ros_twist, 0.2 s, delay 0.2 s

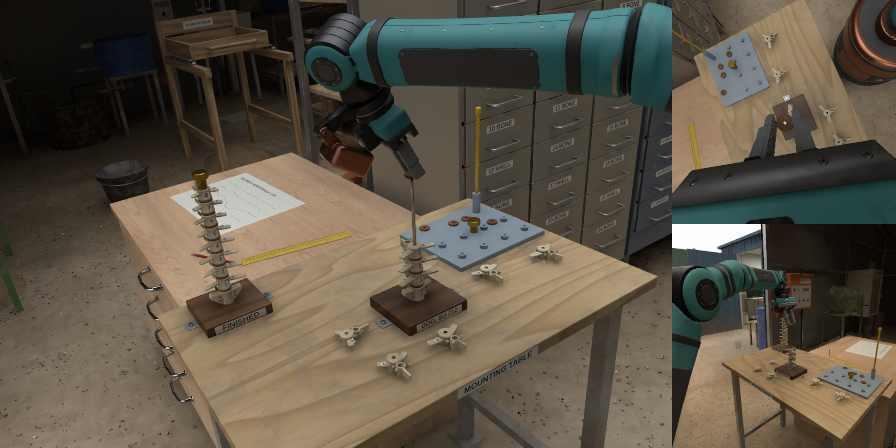R 840 16 272, -20 -43 -88, -87 48 -4, 23. Camera 338 740 605, 62 -66 -43, -76 -65 -10

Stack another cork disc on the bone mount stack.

twist: {linear: {x: -0.002, y: 0.000, z: -0.052}, angular: {x: 0.00, y: 0.00, z: 0.00}}
gripper: {position: 0.019}
